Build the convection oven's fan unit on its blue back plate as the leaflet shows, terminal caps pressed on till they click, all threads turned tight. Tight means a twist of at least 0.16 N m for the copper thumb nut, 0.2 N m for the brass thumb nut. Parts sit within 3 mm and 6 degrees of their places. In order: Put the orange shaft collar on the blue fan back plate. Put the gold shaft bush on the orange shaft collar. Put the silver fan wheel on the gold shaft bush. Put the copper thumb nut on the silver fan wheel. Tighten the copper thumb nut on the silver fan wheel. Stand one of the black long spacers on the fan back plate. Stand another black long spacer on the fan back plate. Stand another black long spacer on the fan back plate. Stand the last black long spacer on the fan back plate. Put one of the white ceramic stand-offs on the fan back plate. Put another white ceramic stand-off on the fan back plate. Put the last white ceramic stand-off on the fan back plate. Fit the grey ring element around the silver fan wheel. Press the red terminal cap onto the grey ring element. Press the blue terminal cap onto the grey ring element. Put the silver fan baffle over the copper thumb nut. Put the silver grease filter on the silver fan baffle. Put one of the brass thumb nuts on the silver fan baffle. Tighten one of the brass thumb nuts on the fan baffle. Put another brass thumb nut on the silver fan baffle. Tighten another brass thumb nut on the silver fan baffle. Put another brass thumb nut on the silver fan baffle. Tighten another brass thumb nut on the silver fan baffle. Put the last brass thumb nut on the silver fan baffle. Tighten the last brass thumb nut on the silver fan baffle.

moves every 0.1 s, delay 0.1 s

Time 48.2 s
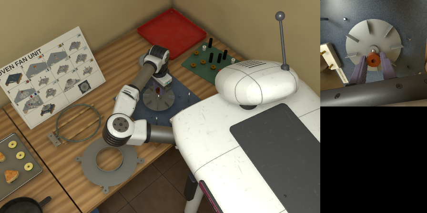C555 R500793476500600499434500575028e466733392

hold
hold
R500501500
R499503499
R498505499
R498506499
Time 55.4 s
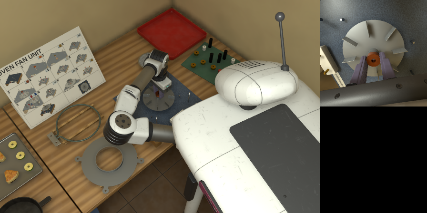C555 R500798476500600500434500575026e468728392

R500500500500550500500
R500500500500563500500e492523501
R499500500500563501500
R499500500500564501500
R499500500500564500500
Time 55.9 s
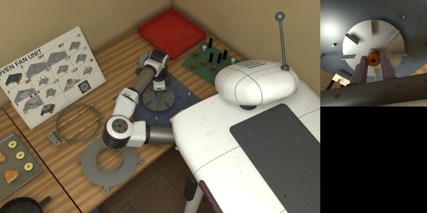C555 R500798476500600500505500600026e465736392

R499500500500564500500e495521502
R500500501501563500500
R500501501501564500500
R500501501501564501500
R500501501501564500500
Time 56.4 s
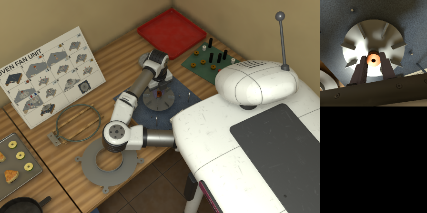C555 R500798476500600499592500539026e463745393

R500501501500564500500e497518502
R500501501500564500500
R500501501500564500500
R500501501501564500500e501498500
R501501501501563500500
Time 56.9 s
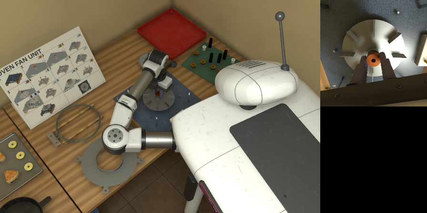C555 R499798476500600499581500442026e462753395

R501501500500563500500
R501501500500564500500e499505500
R501501500500564500500e500493497
R501501500500564500500
R501501500500564500500
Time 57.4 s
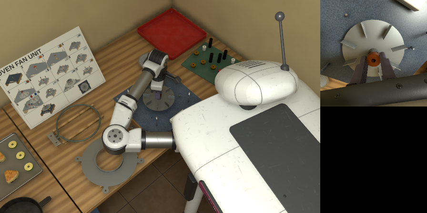C555 R499798476500600500473500404026e462752395

R501501500501564500500e500502499
R501501500501564500500e501493498
R501501499500556500524
R500501499500514500500
R500501499500468500500
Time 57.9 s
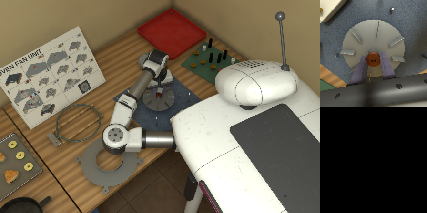C555 R499799476500600500402500480026e462752395

R500501499500442500500
R500500500500436500500
R500499500500436500500
R500499500500436500500
R500500500500436500500
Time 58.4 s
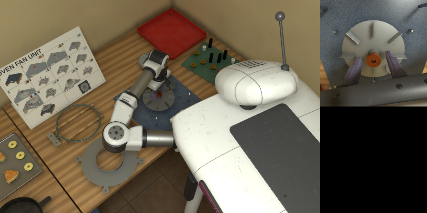C555 R499799476500600500441500420050e463746394

R500500501501436500500
R500500501501437499500
R501500500500437499500
R500500500500436500500
R500500500500436500500
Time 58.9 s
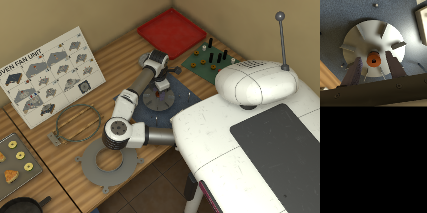C555 R499799476500600500556500417050e465737392

R500500500500437500500e505484499
R500499500500437499500e502495499
R500500500500436500500e501497499
R500500500500436500500e498504498
R500500500500436500500
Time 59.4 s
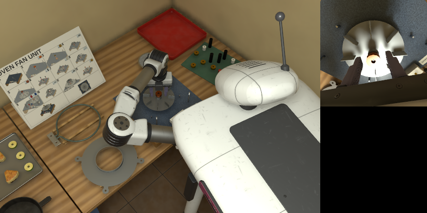C555 R500799476500600500600500504050e467731392

R500500500500436500500e498504499
R500500500500436500500e500500500
R500500500500437500500e501497500
R500500500500437500500e500499499
R500500500500436500460
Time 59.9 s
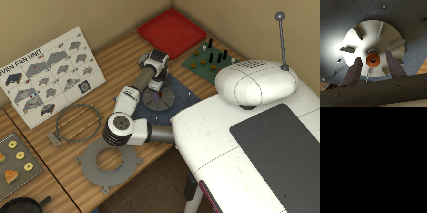C555 R499799476500600500529500596050e467730392

R500500500500436500460e501496499
R500500500500440500460e500500499
R500500500500461499500
R500500500500484500464
hold
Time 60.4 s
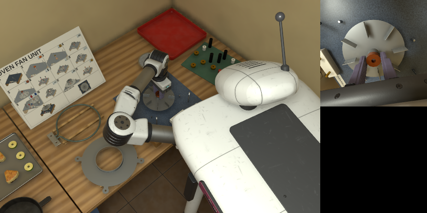C555 R500799476500600500435500576028e467730392

hold
hold
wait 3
R500500500500525500500
R500500500500550500500
R500500500500563500500e492524501
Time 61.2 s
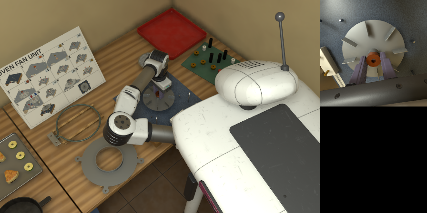C555 R500799476500600500442500582028e467731392

R499500500500563500500
R499500500500564500500
R499500500500564500500
R499500500500564500500
R499500501500563501500e496519503
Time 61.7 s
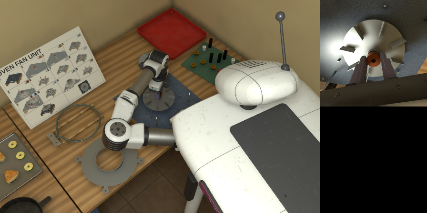C555 R500799476500600500548500588028e464741393

R500500501501563501500
R500500501501564500500
R500499501500564500500
R500499501500564500500
R500499501500564500500
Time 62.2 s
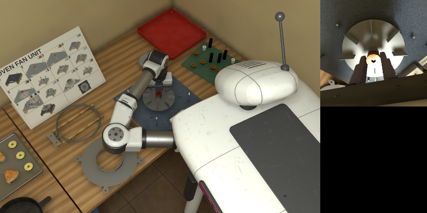C555 R499799476500600500600500506028e462750394

R500499501501564500500e500505502
R500499501501564500500e500498498
R501499501501564500500
R501499501500564500500
R501499500500564500500e500497499
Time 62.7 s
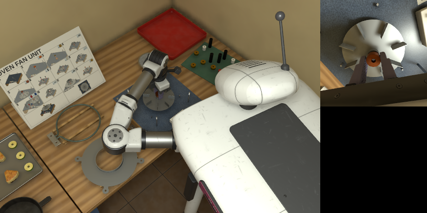C555 R499799476500600500548500412028e462752394

R501499500501564500500e501494498
R501499500500564500500
R501499500500564500500e499507501
R501499500500564500500e500495498
R501499500500563500500
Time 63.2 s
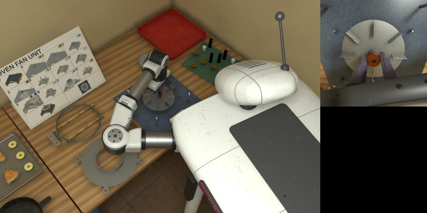C555 R499799476500600500433500426028e462754395

R501499499500555500522
R501499499500514500500
R500499499500469500500
R500499499500442500500
R500500500500436500500
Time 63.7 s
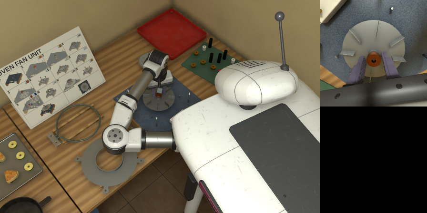C555 R500799476500600500404500473034e462752394

R500500501500436500500
R500500500500436499500
R500500500500436499500e504479497
R500500500500436500500
R500499500500437500500
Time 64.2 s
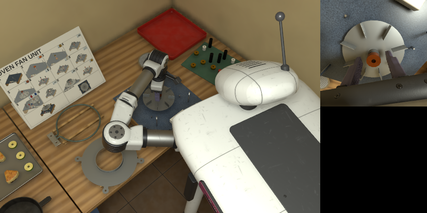C555 R499799476500600500493500400050e463744393

R500500500500437500500
R500500500500436500500
R500500500500436500500
R500500500501436500500
R500499500501437500500e502495498
